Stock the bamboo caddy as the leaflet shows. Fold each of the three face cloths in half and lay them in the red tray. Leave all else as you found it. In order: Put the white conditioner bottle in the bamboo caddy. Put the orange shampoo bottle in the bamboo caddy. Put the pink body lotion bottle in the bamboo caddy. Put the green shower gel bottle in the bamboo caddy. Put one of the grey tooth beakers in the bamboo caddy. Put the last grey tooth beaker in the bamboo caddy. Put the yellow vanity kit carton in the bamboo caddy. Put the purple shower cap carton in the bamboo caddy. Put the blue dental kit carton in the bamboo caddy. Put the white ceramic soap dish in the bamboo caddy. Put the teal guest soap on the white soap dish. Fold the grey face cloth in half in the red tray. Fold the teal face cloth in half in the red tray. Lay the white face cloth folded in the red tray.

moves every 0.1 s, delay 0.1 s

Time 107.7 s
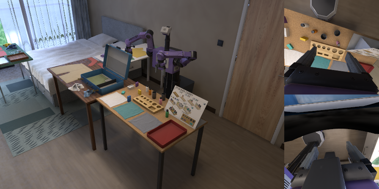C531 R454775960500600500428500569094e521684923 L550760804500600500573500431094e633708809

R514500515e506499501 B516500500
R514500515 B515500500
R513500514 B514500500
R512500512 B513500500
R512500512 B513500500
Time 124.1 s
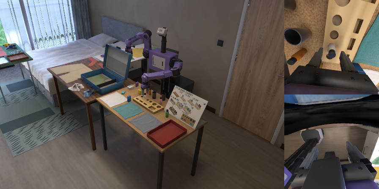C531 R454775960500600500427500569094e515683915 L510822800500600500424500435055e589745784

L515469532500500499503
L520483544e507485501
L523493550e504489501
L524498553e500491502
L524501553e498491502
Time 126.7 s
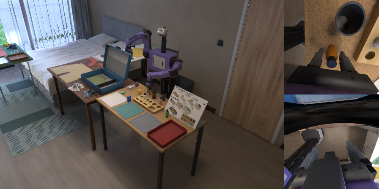C531 R454775960500600500427500569094e515682915 L525836833500600499424500435049e584747785

L500500500500500500497
hold
L500500500500500500497
hold
L500500500500500500497
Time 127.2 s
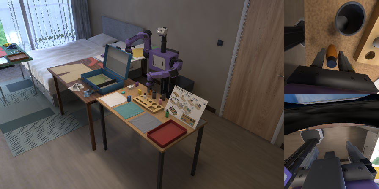C531 R454775960500600500427500569094e515682915 L525836833500600499424500435043e584747785

hold
L501500500500500500497
hold
L500500500500500500497
hold
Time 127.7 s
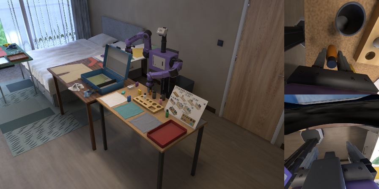C531 R454775960500600500427500569094e515682915 L525836833500600499424500435034e584747785

L500499500500500500497
hold
L500499500500500500497
L500500500
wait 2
L500494500
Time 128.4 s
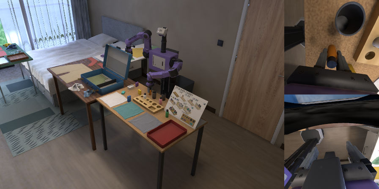C531 R454775960500600500427500569094e515682915 L525836833501600499424500435031e584747785

L500486500
L500475500e508488498
L500467500
L496458496
L491456491
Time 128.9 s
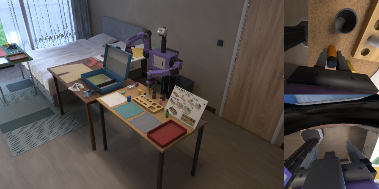C531 R454775960500600500427500569094e515682915 L525828833500600499424500434031e585743785

L481464481e504484502
L471477471501500500500e498495502
L464489463e494504501
L461497460e488508502
L460502459e484510503
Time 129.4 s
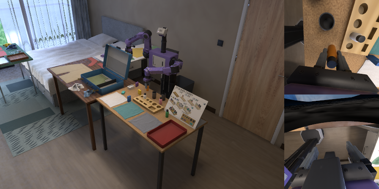C531 R454775960500600500427500569094e515683915 L515816823500600500424501435031e586738785

L462506461e482512504
L469515469
L479523478
L488527488
L495524494
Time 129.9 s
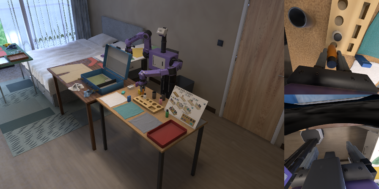C531 R454775960500600500427500569094e515683915 L502821810501600501424501435031e580743787

L499516498
L500508500
hold
hold
hold
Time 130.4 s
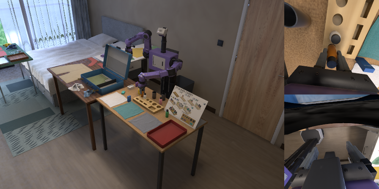C531 R454775960500600500427500569094e515683915 L501827810500600500424500435031e578746787

hold
L500501500
L500503500500500501500
L500505500
L500506500
L500506500
L500506500
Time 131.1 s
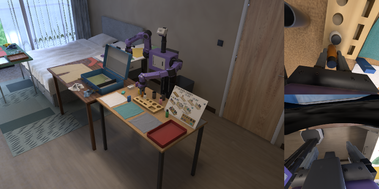C531 R454775960500600500427500569094e515683915 L501828810499600500424500435031e578746787

L500507500e499506500
L500507500e499506500
L500507500e499507500
L500507500
L500507500
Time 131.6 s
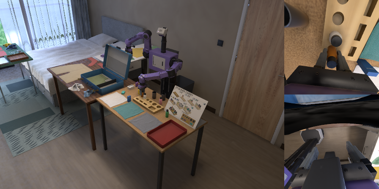C531 R454775960500600500427500569094e515683915 L501831810500600500424500435031e578748787

L500507500
L500507500
L500506500
L500504500
L500500500
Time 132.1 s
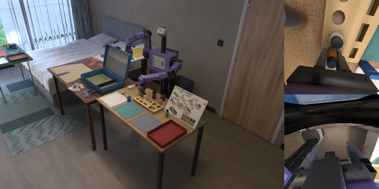C531 R454775960500600500427500569094e515683915 L501834810499600500424500435031e577750787

hold
hold
hold
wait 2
L500500500500500500524
hold
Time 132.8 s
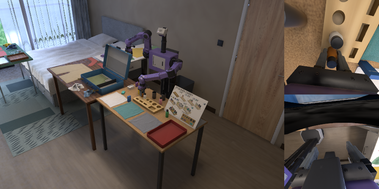C531 R454775960500600500427500569094e515683915 L501834810499600500424500435031e577750787

hold
hold
hold
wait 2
Le495485503
Le490470507
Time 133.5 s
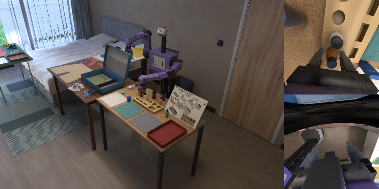C531 R454775960500600500427500569094e515683915 L501834810499600500424500435055e577750787

Le485458512
L500499500e482456516
Le480457520
Le480460523
Le485470519
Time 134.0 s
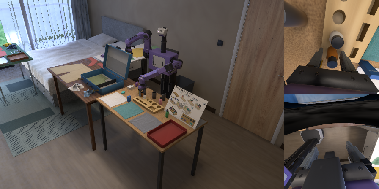C531 R454775960500600500427500569094e515683915 L501834810499600500424500435055e571736792

hold
hold
hold
hold
L500493500
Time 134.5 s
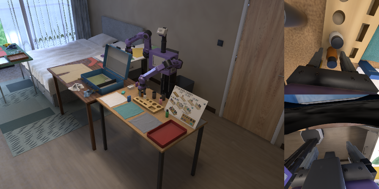C531 R454775960500600500427500569094e515683915 L501834810499600500424500435055e568728797

L500485500
L500474500
L501466500
L503456499500499500500
L506451497500496500500
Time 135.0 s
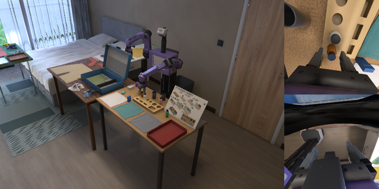C531 R454775960500600500427500569094e515683915 L501825810499600500424500435055e570724797

L515457492500491499500
L525469487500485499500e530478498
L532484484500480499500e531484495
L535493482500478500503e531487495
L535498481500478500500
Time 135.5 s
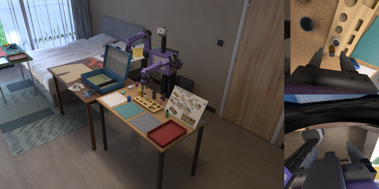C531 R454775960500600500427500569094e515683915 L509811805499600500437499422056e580714797

L535500481500478500500
L535500482500478499500
L536500482500477499500
L536500482500477499500
L536500481500478499500e530494499
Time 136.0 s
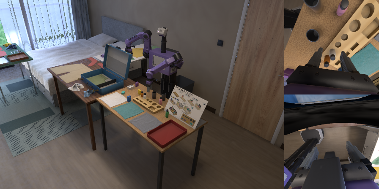C531 R454775960500600500427500569094e515683915 L523811798500600500464499407058e592709796

L535500481500478500500
L535500481500478500500
L535500481500478500500
L535500482500478499500
L535500482500478499500
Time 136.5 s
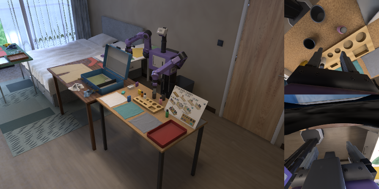C531 R454775960500600500427500569094e515683915 L538811790499600500495500400058e604707796

L535501482500477499503e527497505
L535508482500478500500
L533517483500479500500
L524533487500485500500
L514545493
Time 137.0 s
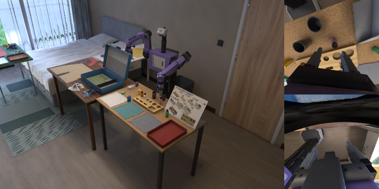C531 R455775960500600500427500569094e515683915 L552814783500600500526500403061e615706798

L506550497500497499500e478519483
L501546499e477520484
L500537500e481518487
L500528500
L501517500
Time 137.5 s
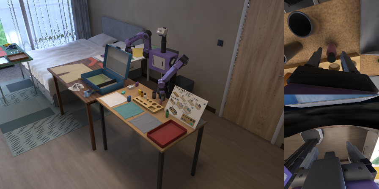C531 R454775960500600500427500569094e515683915 L554832781501600500530500405061e608713792

hold
hold
hold
hold
L500500501500500500497
hold
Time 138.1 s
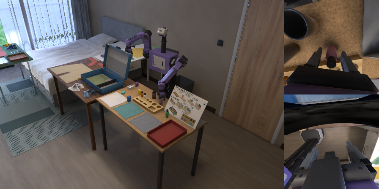C531 R454775960500600500427500569094e515683915 L554835781500600500530500405061e606715791

hold
L500499500500500500497
hold
L500500500500500500497
L500500500
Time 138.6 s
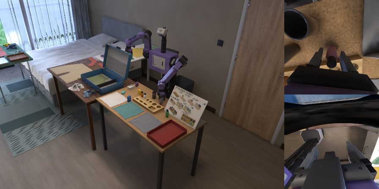C531 R454775960500600500427500569094e515683915 L554835781500600500530500405052e606715791

L500500500500500500497
hold
L500500500500500500497
hold
L500500500500500500497
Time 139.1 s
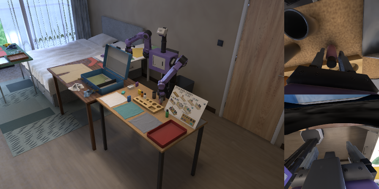C531 R454775960500600500427500569094e515683915 L554835781500600500530500405046e605715791

hold
L500500500500500500497
hold
L500500500500500500497
hold
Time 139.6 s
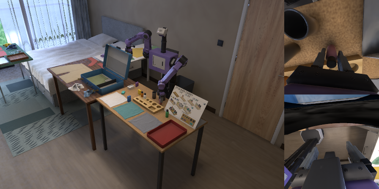C531 R454775960500600500427500569094e515683915 L554835781500600500530500405037e605715791

L500500500500500500497
hold
L500500500500500500497
hold
L500500500500500500497
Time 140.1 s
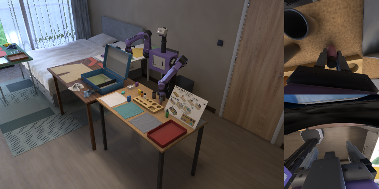C531 R454775960500600500427500569094e515683915 L554835781500600500530500405031e605715791

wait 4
L500494500
L500488500
L500479500
L500472500
L496465500e517486510
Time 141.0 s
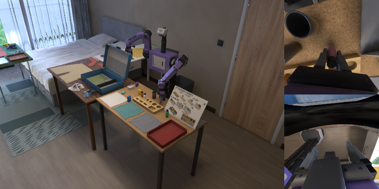C531 R454775960500600500427500569094e515683915 L554831781500600500530500405031e607713792

L491462500
L478468500
L467479500
L457490500
L452497500
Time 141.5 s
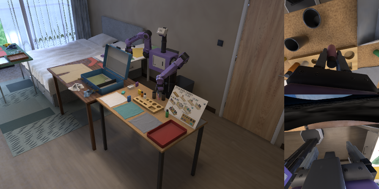C531 R455775960500600500427500569094e515683915 L547819781500600500530500405031e609708796

L451500500500499501500
L453503500
L462510500e468515496
L471517500
L483520500
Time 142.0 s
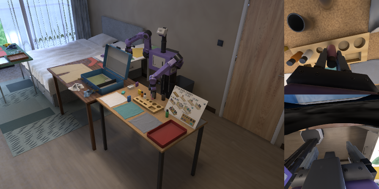C531 R454775960500600500427500569094e515683915 L529820781500600500531500405031e593711795

L492518499
L498512499
L500506500
hold
hold
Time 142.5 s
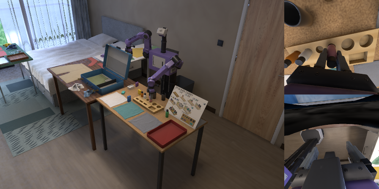C531 R454775960500600500427500569094e515683915 L526826781500600500531500405031e588715794

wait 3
L500500500
L500502500
L500504500
L500506500
L500506500
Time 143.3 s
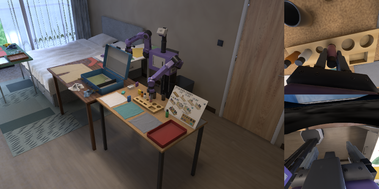C531 R454775960500600500427500569094e515683915 L526827781500600500531500405031e587716793

L500507500
L500507500
L500507500
L500507500
L500507500501500500500
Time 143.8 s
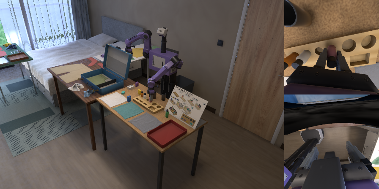C531 R454775960500600500427500569094e515683915 L526830781500600500531500405031e586717793

L500507500
L500507500
L500507500
L500507501
L500506501
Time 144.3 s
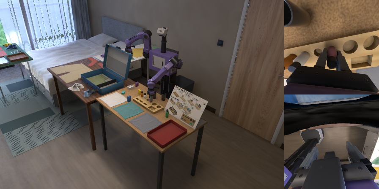C531 R454775960500600500427500569094e515683915 L526833781500600501531501405031e585719792

hold
L500500500
hold
hold
hold
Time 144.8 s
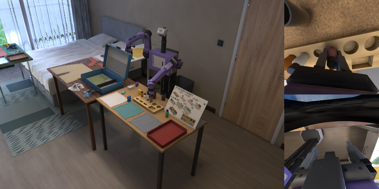C531 R454775960500600500427500569094e515683915 L526833781500600500531500405031e584719792

hold
hold
L500500500500500500519
hold
hold
hold
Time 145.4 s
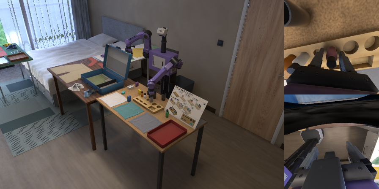C531 R454775960500600500427500569094e515683915 L526834781500600501531501405050e584719792

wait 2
L500493500
L500485500
L500474500
L501465500
L502455498500502499500
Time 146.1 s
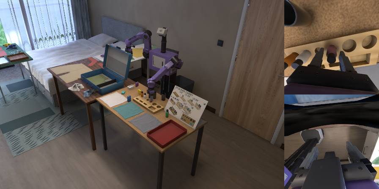C531 R454775960500600500427500569094e515683915 L525828781500600500531501405050e586717793

L504450494500504499500e524480506
L511458483500509499500e530489501
L519471473500515500503
L525485464500520500500
L527493460500522500500
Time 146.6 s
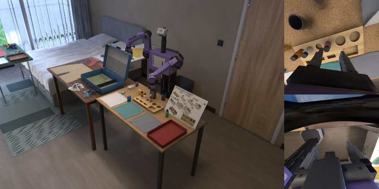C531 R454775960500600500427500569094e515683915 L529812775500600500520500402053e596711794

L528498459500522499500
L528500459500522499500
L528500459500523500500e526519489
L528500459500523500503e525520490
L528500459500523500500e523520491
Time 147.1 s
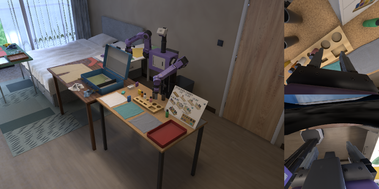C531 R454775960500600500427500569094e515683915 L540811759500600501488501401053e607717790

L528501459499522500500e519519493
L528500459499522500500e516518494
L528500460499522500500
L528499460500523500500
L528500460500523499503
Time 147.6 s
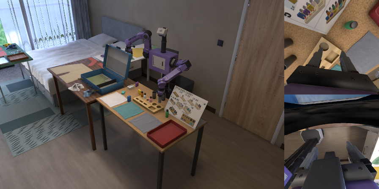C531 R454775960500600500427500569094e515683915 L552811742500600500458500409056e615725787

L528500459499523499500
L528502459499522500500
L527508460499522500500
L525517464500520500500
L518532474500515500500
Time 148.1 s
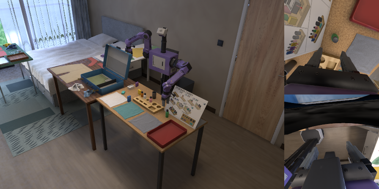C531 R454775960500600500427500569094e515683915 L563812726500600500431500427059e617731785

L511545484
L504550493499504500500e492525495
L501547498
L500538500
L500528500
